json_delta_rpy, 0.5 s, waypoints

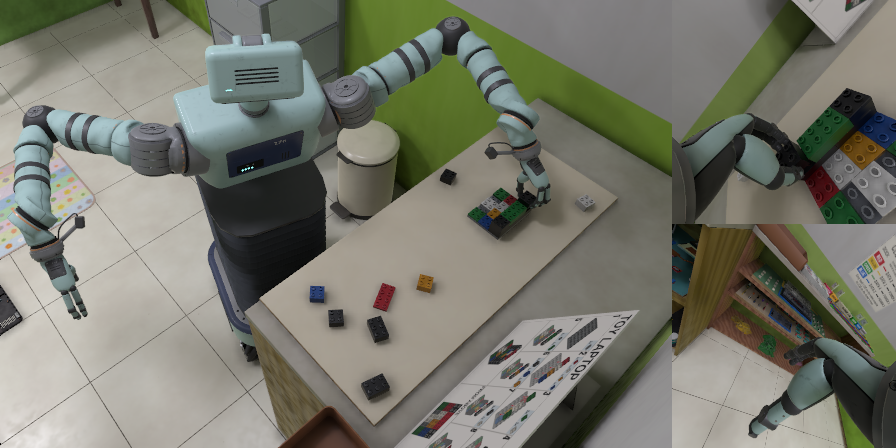R 264 -498 823, 0 0 -100, 100 0 0, 81, tips 13 -10 103, 18 89 104, 3 90 105. L 469 548 880, 0 1 -100, -96 -28 0, 26, tips 13 -20 104, 20 -58 106, 5 -58 105. Base. Camera 1049 -216 1892, -55 24 -80, 41 91 0

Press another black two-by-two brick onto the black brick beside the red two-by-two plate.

{"right": {"rotation": {"roll": 0.1, "pitch": 0.0, "yaw": 0.0}}, "left": {"position": {"x": 0.3, "y": -2.5, "z": -3.8}, "rotation": {"roll": -1.5, "pitch": -0.2, "yaw": -0.1}, "grip": 0.14, "thumb": {"thumb_x": 2.1, "thumb_y": -23.2, "thumb_z": -7.2}, "index": {"index_x": -1.3, "index_y": 12.6, "index_z": -3.2}, "middle": {"middle_x": -0.3, "middle_y": 11.4, "middle_z": -4.0}}, "base": {"forward": 0.1, "left": -0.2, "turn_left": 0.0}}
